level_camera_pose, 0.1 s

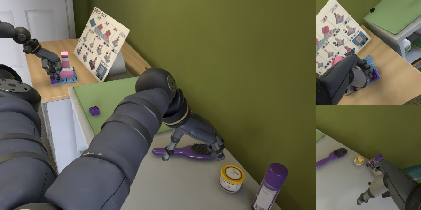R 114 441 465, 0 100 0, 96 0 28, 96, tips 15 -12 123, 21 106 124, 4 106 125, -13 107 122, -28 104 102. L -448 645 1156, 0 100 0, -92 0 -39, 0, tips 16 -43 121, 23 -58 124, 6 -57 123, -10 -40 65, -21 -39 59. Base. Camera 1492, 5 56 83, 100 -9 0
R528610366500600500596500528096t500500500i500500500m500500500r500500500l500500500 L388661539500600500408500461000t500500500i500500500m500500500r500500500l500500500 B500500500

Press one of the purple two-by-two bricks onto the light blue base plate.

L388661539500600500407500464013t499510503i501497501m501496502r500500501l500500501
